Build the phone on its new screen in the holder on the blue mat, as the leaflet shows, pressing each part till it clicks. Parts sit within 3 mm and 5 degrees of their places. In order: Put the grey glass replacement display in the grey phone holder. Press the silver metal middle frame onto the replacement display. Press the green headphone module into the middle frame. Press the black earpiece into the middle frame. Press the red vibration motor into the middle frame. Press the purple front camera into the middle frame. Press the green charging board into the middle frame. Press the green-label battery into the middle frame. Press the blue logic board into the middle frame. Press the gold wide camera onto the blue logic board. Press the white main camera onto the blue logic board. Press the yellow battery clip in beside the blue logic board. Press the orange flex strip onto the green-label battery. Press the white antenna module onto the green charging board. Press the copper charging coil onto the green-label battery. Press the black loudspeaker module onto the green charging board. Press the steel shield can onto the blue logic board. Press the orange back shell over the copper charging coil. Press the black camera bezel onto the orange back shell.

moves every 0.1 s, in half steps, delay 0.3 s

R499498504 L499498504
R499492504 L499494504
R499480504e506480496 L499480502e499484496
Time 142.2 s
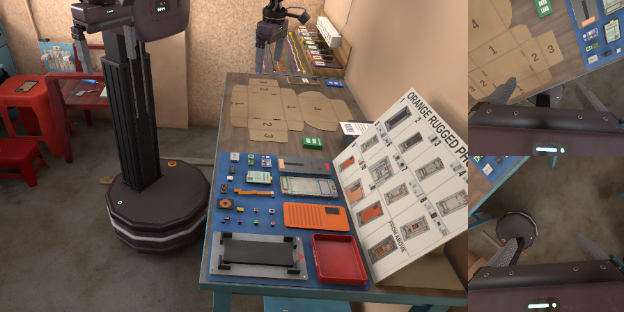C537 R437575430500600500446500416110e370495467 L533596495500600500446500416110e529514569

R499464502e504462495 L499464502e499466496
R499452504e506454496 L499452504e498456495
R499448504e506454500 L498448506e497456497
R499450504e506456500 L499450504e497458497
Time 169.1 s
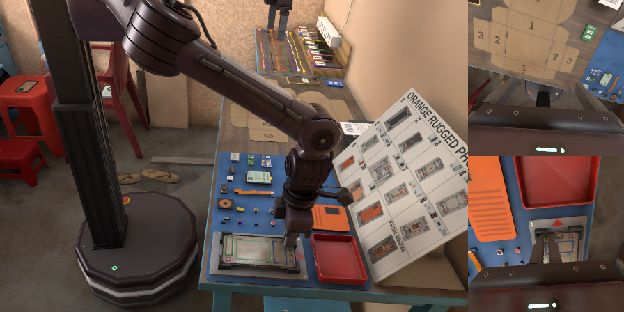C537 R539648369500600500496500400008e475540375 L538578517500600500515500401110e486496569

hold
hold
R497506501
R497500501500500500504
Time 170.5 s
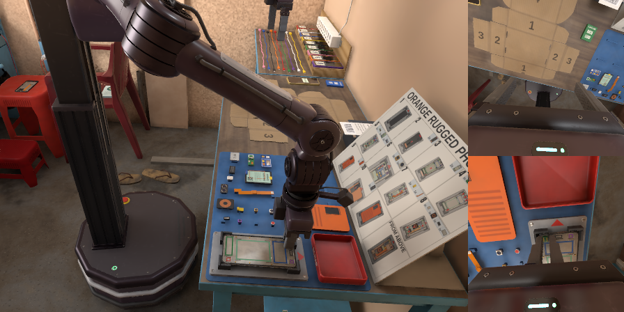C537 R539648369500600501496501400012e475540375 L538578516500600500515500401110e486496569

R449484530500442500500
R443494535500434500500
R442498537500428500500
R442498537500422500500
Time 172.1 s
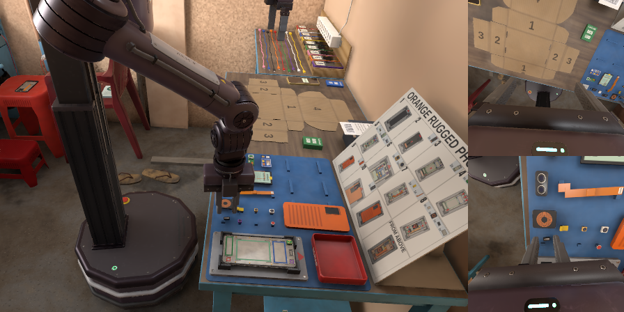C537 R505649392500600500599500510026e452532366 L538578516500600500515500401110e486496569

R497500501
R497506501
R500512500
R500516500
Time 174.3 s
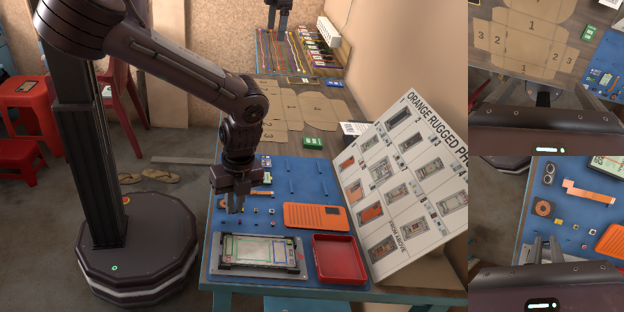C537 R511643386500600500592500540014e452532366 L538578517500600500515500401110e486496569

R570498440498422499500
R558504451499428497500
R546510461499438497500e556512528
R523516477498456499500
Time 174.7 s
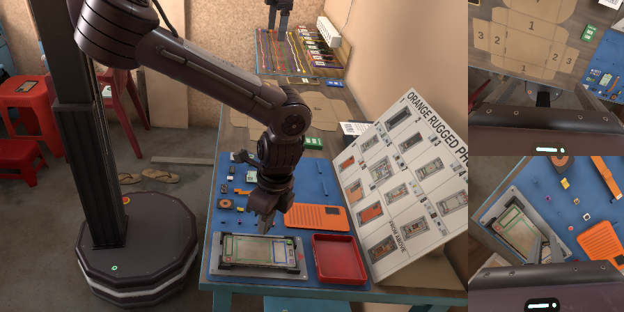C537 R528642372499600501553500585014e463536369 L539578516500600500515500401110e486496569

R507516492498472499500
R497512501500486500500
hold
hold
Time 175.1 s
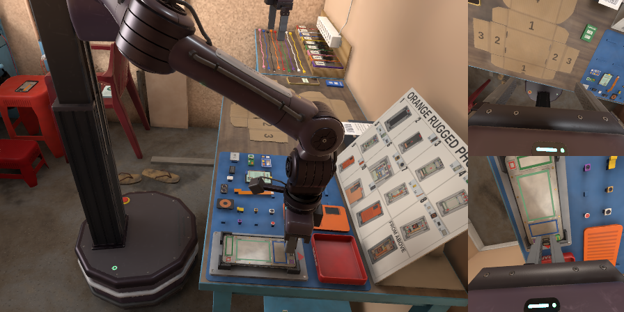C537 R539645363500600500511500599014e474539374 L538578516500600500515500401110e486496569

hold
R497502503
R497506503
R497506501
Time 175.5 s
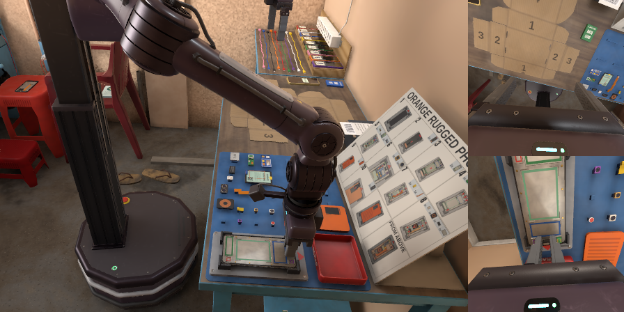C537 R539646363500600500504500600014e475540375 L538578516500600500515500401110e486496569

R497506501
R497506503
R497508503
R497512503500498500500
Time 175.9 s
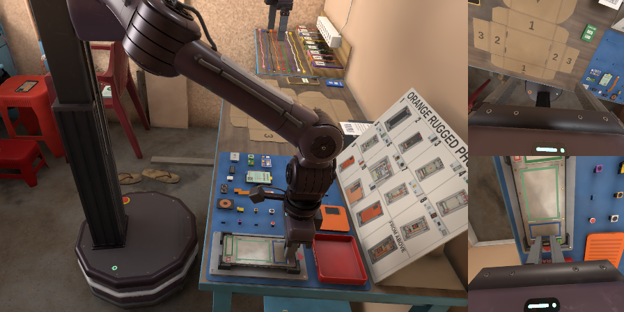C537 R539648363500600500504500600014e475540375 L538578516500600500515500401110e486496569

R497516501
hold
hold
hold
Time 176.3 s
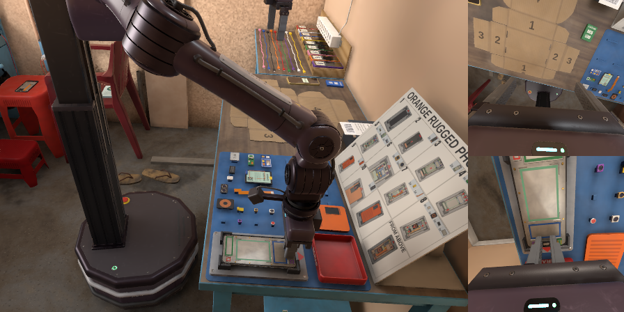C537 R539648363500600500504500600014e475541375 L538578517500600500515500401110e486496569

R496508501
R497500501500500500510
R497500501500500500504
hold
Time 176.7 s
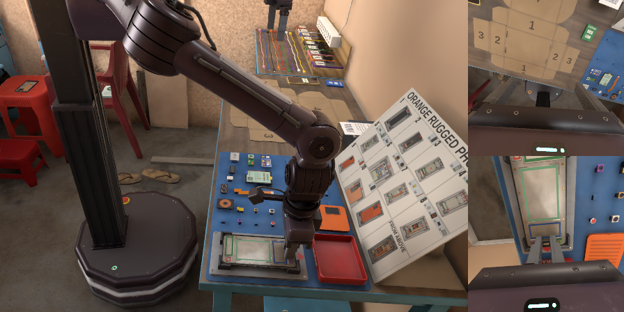C537 R539648363500600500504500600014e476541376 L538578517500600500515500401110e486496568

hold
hold
hold
R496498499
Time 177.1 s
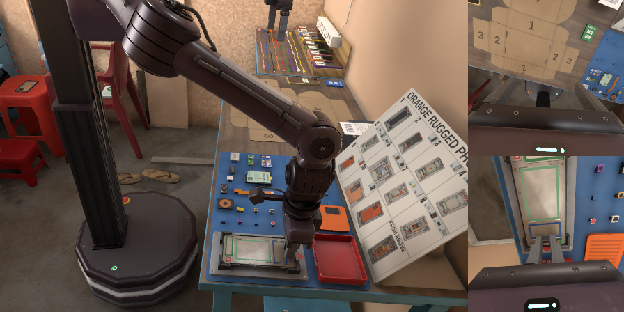C537 R539648363500600501504499600016e475541375 L538578516500600500515500401110e486496569

R496488501
R497476503500504500503
R496472518500526500500
R489476532500550500500
R485486541500564500500
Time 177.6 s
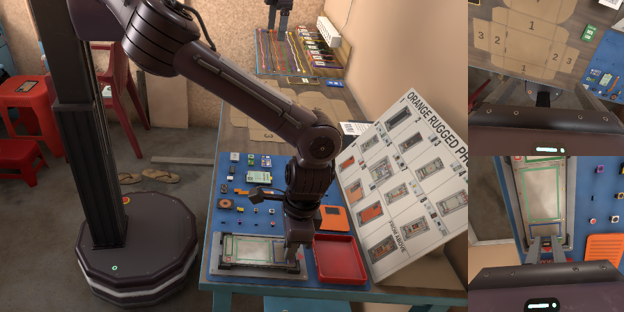C537 R539648363500600500504500600018e475540375 L539578516500600500515500401110e486496569

R486494546500574500500
R488498547500584500500
R488500547500588500500
R486500546500588500500
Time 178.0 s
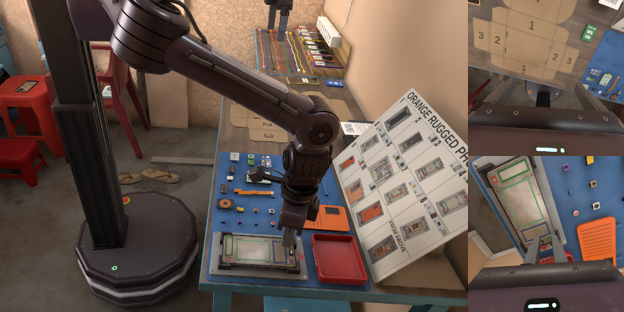C537 R537643369500600500536500593021e471538373 L538578517500600500515500401110e486496569

R486500544500586500500
R487508542500578500500
R488518538502568501500
R491524524502552501500
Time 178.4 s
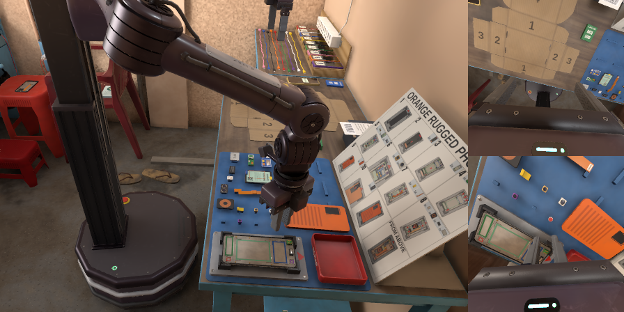C537 R535643379500600500585500552021e469539372 L538578516500600500515500401110e486496569

R497524509500534500500e518506509
R497514501500516500500e512504507
Re505506504
hold
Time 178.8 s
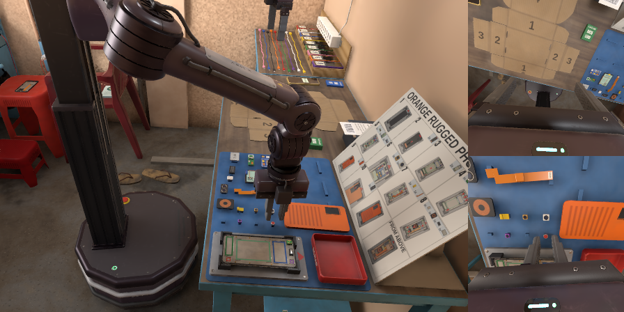C537 R533647386500600500600500503021e469541372 L538578517500600500515500401110e486496569

hold
R497504503
R499512504
R499510502
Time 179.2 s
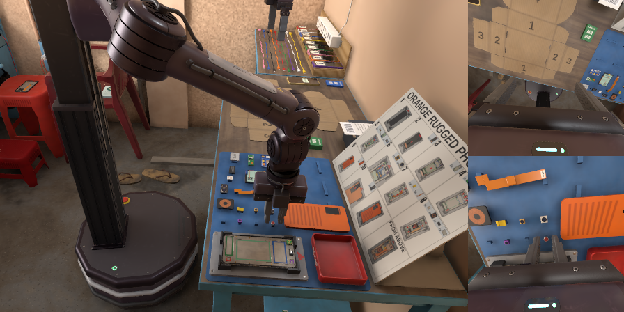C537 R533649386500600501600500496021e470541373 L538578516500600500515500401110e486496569

R497504501498500499487
hold
R497498501500500500500
hold
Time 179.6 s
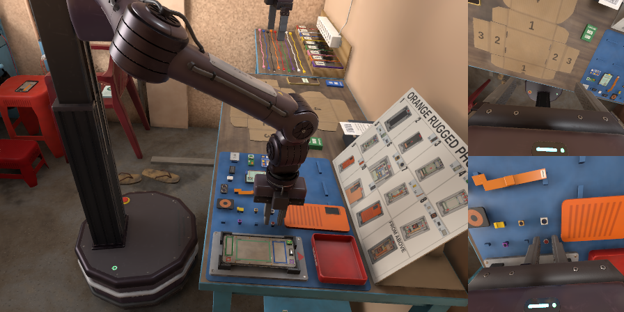C537 R533651387500600501600500496021e471542373 L538578516500600500515500401110e486496569

R499496502
R497486501
R496474501
R483460488
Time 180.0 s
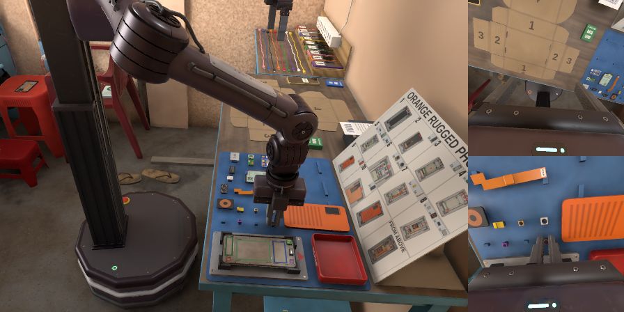C537 R533651386500600500600500496008e471542373 L538578516500600500515500401110e486496569

R467452469
R444466444
R424486422
R418496415
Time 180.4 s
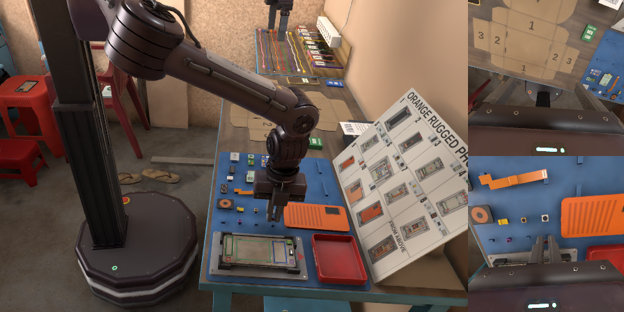C537 R532646385500600500600500496008e468540372 L539578516500600500515500401110e486496569

R422500421
R434504436
R451508453
R472516473
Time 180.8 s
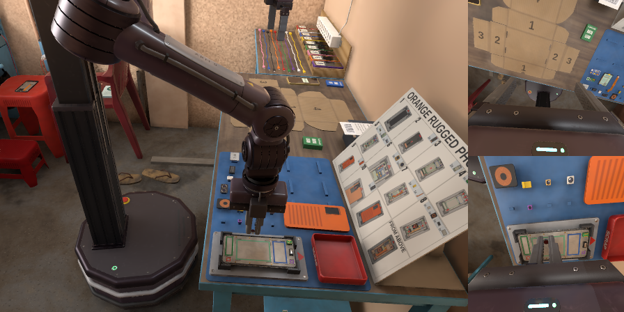C537 R517642369500600500600500496008e454532366 L538578516500600500515500401110e486496569

R488520492
R496512499
R497502501
hold
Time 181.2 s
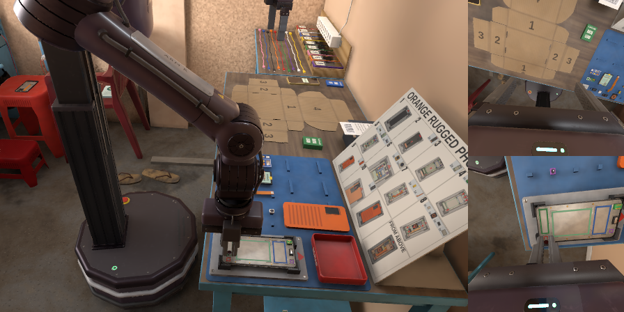C537 R506645358500600500600500496008e448529365 L538578516500600500515500401110e486496569

hold
R499502502
R499506502
R499506502
